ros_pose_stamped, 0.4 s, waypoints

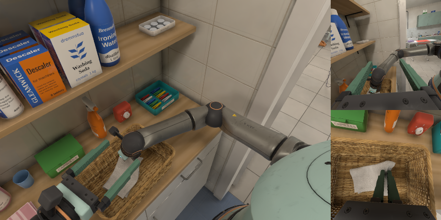R 557 -9 998, 44 -10 -89, -1 -99 10, 7. L 388 96 1314, 19 -98 -7, -98 -18 -4, 80. Camera 141 199 1725, 48 -49 -73, -72 -69 -1
right_pose: {position: {x: 0.5571, y: -0.0094, z: 0.9985}, orientation: {x: 0.973, y: 0.004, z: 0.224, w: 0.050}}
right_gripper: {position: 0.0073}
left_pose: {position: {x: 0.3881, y: 0.0958, z: 1.3138}, orientation: {x: 0.554, y: -0.478, z: 0.534, w: 0.424}}
left_gripper: {position: 0.0800}

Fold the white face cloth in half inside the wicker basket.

right_pose: {position: {x: 0.5572, y: 0.0013, z: 1.0086}, orientation: {x: 0.963, y: 0.030, z: 0.205, w: 0.173}}
right_gripper: {position: 0.0056}
left_pose: {position: {x: 0.3880, y: 0.0960, z: 1.3138}, orientation: {x: 0.554, y: -0.478, z: 0.534, w: 0.424}}
